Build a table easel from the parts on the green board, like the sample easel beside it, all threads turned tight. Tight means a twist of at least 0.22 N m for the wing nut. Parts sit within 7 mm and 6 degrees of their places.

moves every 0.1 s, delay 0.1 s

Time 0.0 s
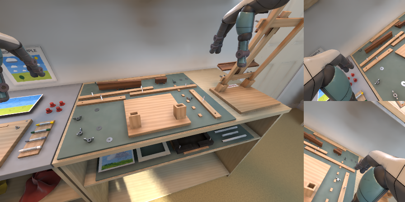C536 R567527352500600499488501599119t521486652i530630654m506630655e659530280 L412541327500600500512500401119t522514652i530370654m506370654e340544234 E493537

hold
R500498500 L500498500
R500492499e497501504 L500493499e502501504
R500485499e495498506 L500486499e504499507
R500480500e495491505 L500480500e504493507
R500477500e495487505 L500476500500500500500e505489508
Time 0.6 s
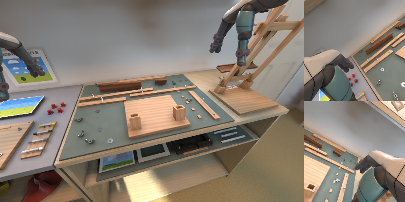C536 R567527352500600499488501599119t521486652i530630654m506630655e658534283 L411541327500600500512500401119t522514652i530370654m506370654e341548237 E493537

R500472499501500500500e494485506 L500471500e505487510
R499475500e495485505 L500476500e505487508
R500480500e496485503 L500480500e503487504
R500482500e497484501 L500482500e503486502
R500479500e497482502 L501479500e503484503
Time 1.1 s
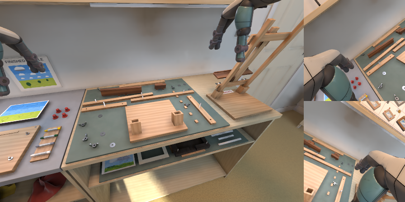C536 R567525355500600500488500599119t521486652i530630654m506630655e655537287 L411538330500600500512500401119t522514652i530370654m506370654e343551243 E493537

R500477500e497481502 L501477500e503483503
R500478500e497481501 L500478500e503484503
R500479500e497482501 L500479500e503484502
R500478500e498480500 L500479500e503483501
R500478500e498479499 L500478500e503482500
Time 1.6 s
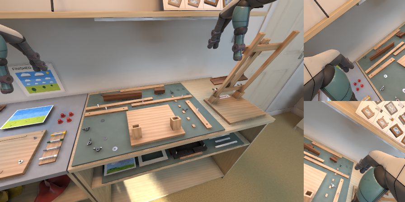C536 R566525357499600500487500599119t521486652i530630654m506630655e653539291 L411539333500600500512500401119t522514652i530370654m506370654e344555247 E493537

R500477500e498478499 L500477500e503481501
R500479500e498480499 L500478500e503483501
R500482500e498482499 L500482500e504485500
R500488501e500483496 L500488501e503486496
R500494502499500500500e500489497 Le502493496
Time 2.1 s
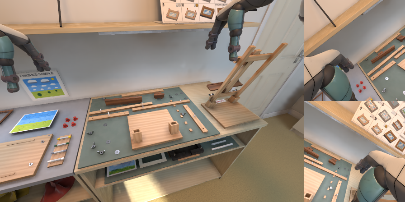C536 R566527362500600500487500599119t521486652i530630654m506630655e652542294 L410541337500600500512500401119t522514652i530370654m506370654e345558252 E493537

R500500501e499498500 L500500501
hold
hold
hold
hold
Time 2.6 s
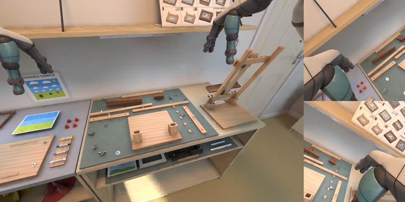C536 R565530363500600499487501599119t521486652i530630654m506630655e651542294 L410543338500600500512500401119t522514652i530370654m506370654e346560252 E493537

E504497
E516485
E529473
E531472
hold
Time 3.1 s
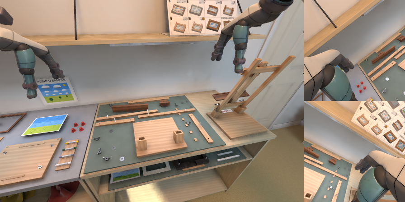C533 R575531358499600499495501600119t521486652i530630654m506630655e656544283 L418545344500600500505500400119t522514652i530370654m506370654e348561263 E497533

hold
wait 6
Li501500500
Li502500500m502500500
Li503500500m503500500
hold
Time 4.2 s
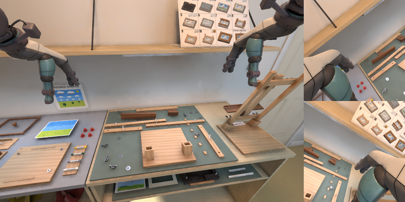C530 R582532353499600499500501600119t521486652i530630654m506630655e659545275 L425546348500600500499500400119t522514652i531371654m506370654e350562271 E500530

Li502500500
R500500500
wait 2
L511506505t500497501i500506501m500503500e501494503
L523513511t500494501i500510501m500507500e502487506
L534520517500499500500t500490501i500512500m500510500e508490515
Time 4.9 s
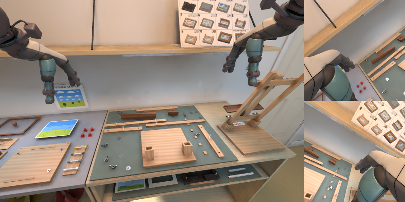C530 R582532353499600499500501600119t521486652i530630654m506630655e659545275 L427547349500600500499500400119t521513652i534372654m509370654e351562272 E500530

L541523520t500489501i500510500m500511500e517502525
L545526521500499499500t500489500i500510500m500511500e525512532
L545525522t500490500i500510500m500511500e528514533
L544525521500499499500t500489500i500511500m500511500e529514532
L544524521501498499500t500489500i500511500m500511500
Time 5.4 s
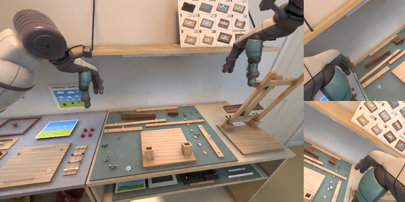C530 R582533354500600499500501600119t521486652i530630654m506630655e659545275 L448559359501600499501499400088t522497653i533390655m509387654e360563285 E500530

L544523521t500489500i500511500m500511500
L545523522501499500500t500490500i500511500m500511500
L545523522t500491500i500505500m500511500
L544524523500499500500t500491500i500505500m500505500e535510525
L544524523500498500500t500493500i500503500m501505500e534509523
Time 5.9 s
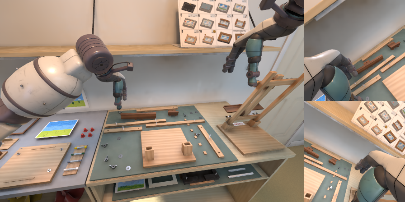C530 R582532354500600499500501600119t521486652i530630654m506630655e659545275 L471572371501600499503499400056t522482653i533406655m509404654e378570302 E500530

L544523522t500497500i500503500m501503500e536509522
L544523522501499499500t500501500i500501500m500501500e537510520
L544522523501499499500t500495499i500504499m500503499e537509518
L544523523501499500500t500499500i500501500m500501500e538508517
L544524522501499500500t500496500i500502500m500502500e539508516
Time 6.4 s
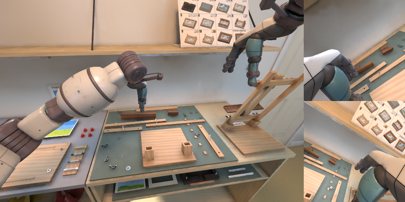C530 R582532354500600499500501600119t521486652i530630654m506630655e659545275 L495584383502600499506498400046t522476653i533410654m509409654e398575313 E500530

L544525522501499500500t500501500i500498500m500500501e540508514
L543524523501498500500i500499500e540507512
L543524523e541506511
L543526522501499500500e541507510
L543527522e542506508
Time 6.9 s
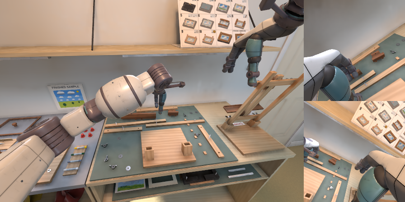C530 R582532354500600499500501600119t521486652i530630654m506630655e659545275 L518597395501600498509498400044t522474653i533410654m509410655e421578321 E500530

L542527523501499500500e542505506
L541527522e543505505
L541529521501499500500e544506503
L540530521502499500500e545504501
L539531521502499500500e545503499
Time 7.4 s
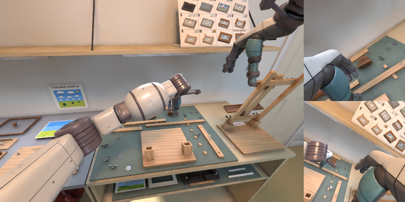C530 R582532353500600499500501600119t521486652i530630654m506630655e659545275 L541612406500600498510498401045t522475653i534410654m509410655e445580325 E500530

L534532518501499500500e542504498
L528531514501499500500e534500499
L519525510e520493501
L509518506501499499500e509490502
L502510503e502494502
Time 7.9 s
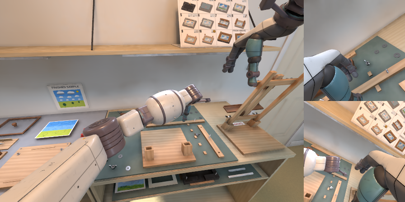C530 R582532354499600499500501600119t521486652i530630654m506630655e659545275 L558628415499600499512499401045t522475653i534410654m509410655e465578324 E500530

hold
hold
hold
hold
hold
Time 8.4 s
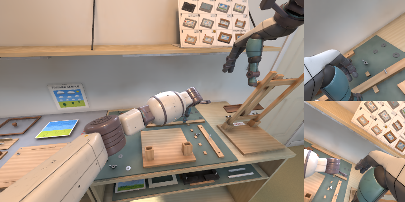C530 R582532354499600499500501600119t521486652i530630654m506630655e659545275 L559630416500600499513499401045t522475653i534410654m509410655e465578325 E500530

L500510502e501498500
L501521504501500500500e502495501
L501524503e502494502
L500521501e501495502
L500513500e500497501
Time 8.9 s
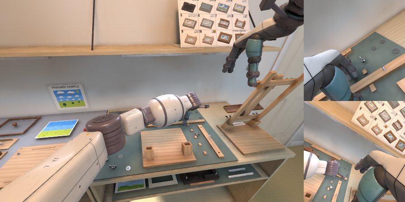C530 R582532354499600499500501600119t521486652i530630654m506630655e659545275 L559638417500600500513500401045t522475653i534410654m509410655e466576325 E500530

L499508500
hold
L500503500
L500503500t499500500m500500499
hold
Lt499499500i500501500m500502499
Lt500496500i500504500m500504500
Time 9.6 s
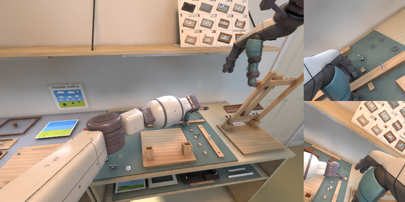C530 R582532354499600499500501600119t521486652i530630654m506630655e659545275 L559641417500600500513500401044t522474653i534410654m509410654e466576325 E500530

Li500504500
Lt500496500i500504500m500504500
Lt500496500i500504500m500504500
Lt500495500i500504500m500504500
Li500504500m500504500
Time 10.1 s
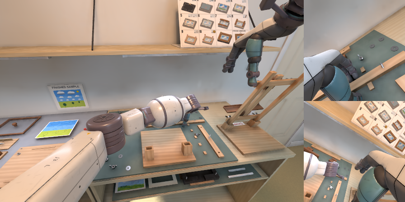C530 R582532354499600499500501600119t521486652i530630654m506630655e659545275 L559641417500600500512500401037t521473653i533415654m509415654e466576325 E500530

Lt500494500i500504500m500504500
Li500504500m500504500
Lt500493499i500505500m500501500
Lt500492499i500499500m500499500
Lt500491499
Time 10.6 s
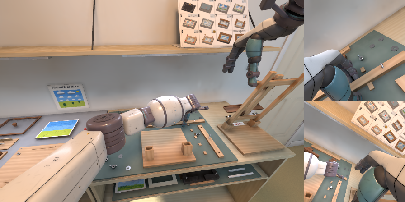C530 R582532354499600499500501600119t521486652i530630654m506630655e659545275 L559640417500600500512500401032t521472654i534420655m509420654e466576325 E500530

hold
Lt500493500
Lt500493500
Lt500492499
Lt500491499
Lt500490499
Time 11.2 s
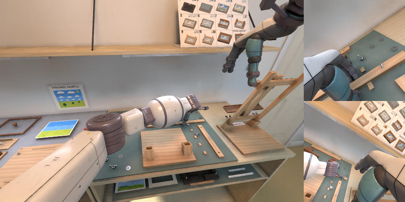C530 R582532354499600499500501600119t521486652i530630654m506630655e659545275 L559640417500600499512499401028t521467654i534418655m509418654e466576326 E500530

hold
Lt501491499
Lt501490499
hold
Lt500490499
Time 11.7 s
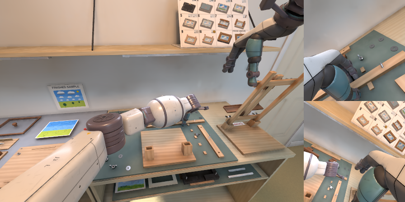C530 R582532354499600499500501600119t521486652i530630654m506630655e659545275 L560640417500600499512499401024t521462655i534418655m509418654e466576326 E500530

Lt500494498i500501500
Lt502482494i499507498m499506498
Lt503470488i498513496m499512495
Lt505462484i498517494m499516493
hold
hold
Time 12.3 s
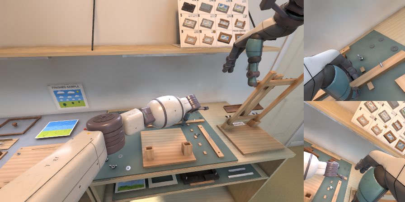C530 R582532354499600499500501600119t521486652i530630654m506630655e659545275 L559640417500600500512500401018t521458653i533420654m509420654e466576325 E500530

L499498502
L499491502
L500483501
L500478499
L500480499
L500486500
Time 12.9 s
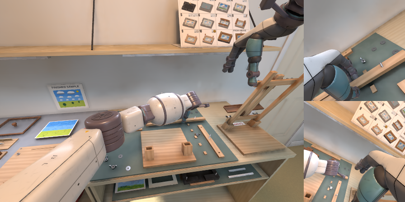C530 R582532354499600499500501600119t521486652i530630654m506630655e659545275 L559635416500600500513500401018t521458653i534420654m509420654e465573326 E500530

hold
L500499500
hold
hold
L500493493503503501500
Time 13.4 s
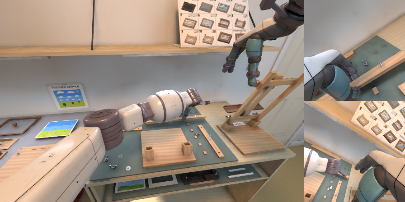C530 R582532354499600499500501600119t521486652i530630654m506630655e659545275 L559631417500600500513500401018t521458653i534420654m509420654e465572326 E500530

L500486486506507502500e481493504
L500480481508510503500
L500477479510512504500
L501478478511514505500
L501479478510514506500
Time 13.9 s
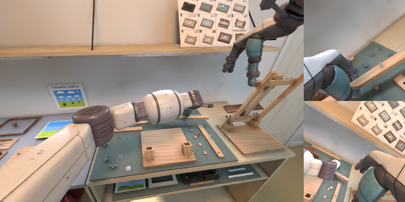C530 R582532354499600499500501600119t521486652i530630654m506630655e659545275 L559624410497599513499513401018t521458653i534420654m509420654e455569328 E500530

L501479478510514506500e478486502
L501479478510514506500e479484502
L500481477510514507500e480485501
L499481477510513507500e482485501
L499481477509513508500t505465486i498517495m499516494e482485500
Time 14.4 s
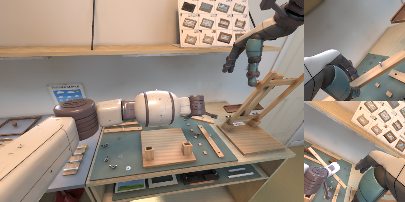C530 R582532354499600499500501600119t521486652i530630654m506630655e659545275 L559613399492594534471530409018t521458653i534420654m509420654e443562328 E500530

L499482476509513508500e484484500
L498482477510513509500e485482500
L498483476510513510500e487481500
L498483477509512510500e489480500
L498483477509511510500e491479500
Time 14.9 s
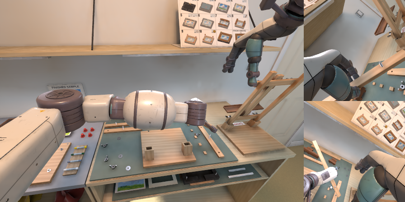C530 R582532354499600499500501600119t521486652i530630654m506630655e659545275 L558602387489584554445540426018t521457653i534420654m509419654e434554328 E500530

L497483477509511510500e491479499
L497483478510511511500e491478499
L497483478510511511500e493476498
L497486478509510512500e494477498
L496483481509510512500e494475498
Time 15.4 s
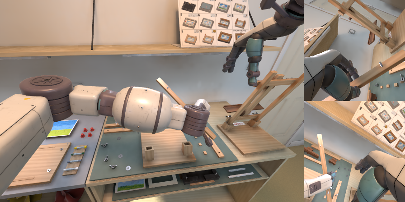C530 R582532354499600499500501600119t521486652i530630654m506630655e659545275 L556593375487570570424539448018t521457653i534420654m509419654e429542328 E500530

L496486481509509513500e496476498
L496486483510509513500e499473497
L496484484510509513500
L494489486509508513500
L494488489510507513500
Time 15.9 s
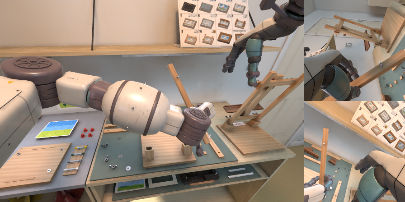C530 R582533354499600499500501600119t521486652i530630654m506630655e659545275 L554585366487552584409527469018t521457653i534419654m509419654e427529326 E500530

L493491493510506514500
L494493496510506514500e502474496
Re499499501 L494498500509505513500
L495503502508504512500
L496503504507503509500
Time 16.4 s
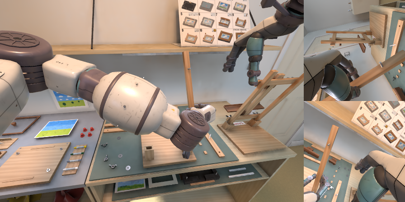C530 R582532353499600499500501600119t521486652i530630654m506630655e659545275 L551579363487533594402507483018t521457653i534419654m509419654e427516324 E500530

L497511503503502506500
L499505503502501503500
hold
L500500500
Lt504466486i497518494m499517493
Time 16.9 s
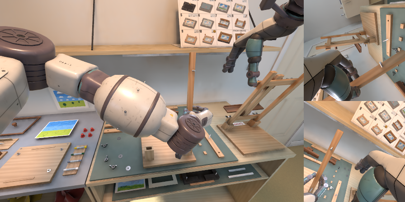C530 R582532354499600499500501600119t521486652i530630654m506630655e659545275 L550582365487524596401499487018t521457653i534419654m509419654e429515324 E500530

L500500500
L498506499499501500500
L497510497499502499500
L497508498
hold
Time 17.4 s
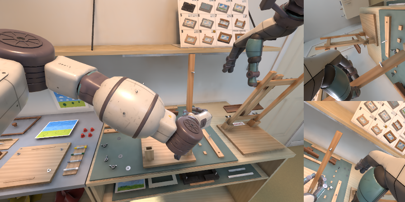C530 R582532354499600499500501600119t521486652i530630654m506630655e659545275 L549584365489525596401499489018t521458653i534420654m510420654e427517324 E500530

hold
hold
hold
hold
L500501500
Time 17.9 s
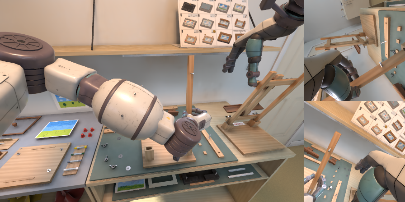C530 R582532354499600499500501600119t521486652i530630654m506630655e659545275 L549585365489525596401500489018t521458653i534420654m510420654e427518324 E500530

L500501499501500500500
L501503499
L501504499
L500505499
L500505498
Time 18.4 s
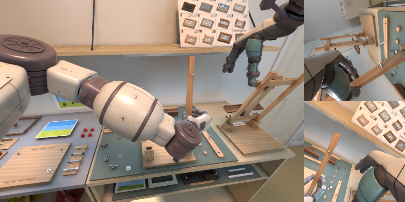C530 R582532354499600499500501600119t521486652i530630654m506630655e659545275 L549586364489525596401500489018t521458653i534420654m510420654e427519325 E500530

L500505498
L500504499
hold
hold
hold
L500505498
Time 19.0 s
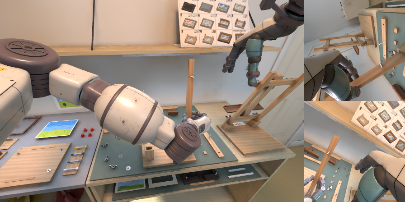C530 R582532354499600499500501600119t521486652i530630654m506630655e659545275 L549588364489525596401500489018t521458653i534420654m510420654e428521325 E500530

L500510497e503505502
L501513496e506505502
L501512497
L501511497
L500516495
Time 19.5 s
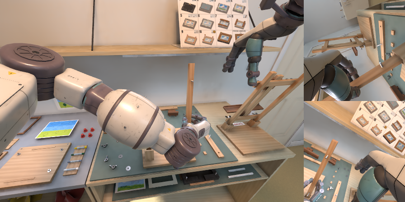C530 R582533354499600499500501600119t521486652i530630654m506630655e659545275 L549594363489524596401500489018t521458653i534420654m510420654e429524326 E500530

L500509497
L500507498
hold
hold
Lt503475491i498514496m499513495
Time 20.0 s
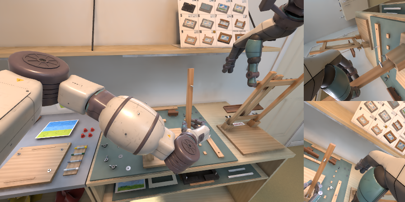C530 R582533354499600499500501600119t521486652i530630654m506630655e659545275 L549598361489524596401500489018t521458653i534420654m510420654e430528327 E500530

L500501501t501491498i499505499m500505499
Lt500501500i500499500m500499500
L500500500
Li500499500
L501499498t500500499i500499500m500499500
L502497488t500502500i500497500m500497500e504495501
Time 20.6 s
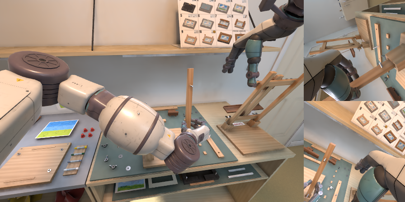C530 R582533354499600499500501600119t521486652i530630654m506630655e659545275 L549598361489525596401500489022t521460654i534418655m510418654e430528327 E500530

L503495477t501508500i500493500m500493500e509494501
L504493472t501514500i500490500m500490500
L504492474i500491500
L502498483i500496500
L501499494m499500500
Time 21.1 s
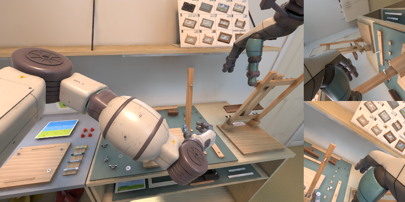C530 R582532354499600499500501600119t521486652i530630654m506630655e659545275 L551595351489525596401500489044t521472654i534408655m510408655e434527327 E500530

Li500502500m499502500
Li500502500
Lm500502500
Lt519492500i501487501m500495502
Lt549469492i502461496m500474504
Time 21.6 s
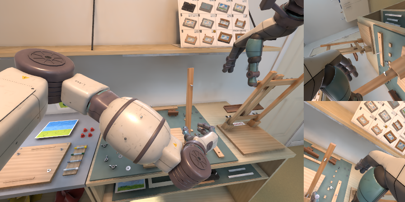C530 R582532354499600499500501600119t521486652i530630654m506630655e659545275 L551595349489525596401500489046t521475653i534409655m509409654e434527327 E500530

Lt563444473i503433480m499432494
Lt547426453i502436471m498415474
Lt504423444i502454470m497433469
Lt486448460i501480483
Lt485476482i500495495m499494495
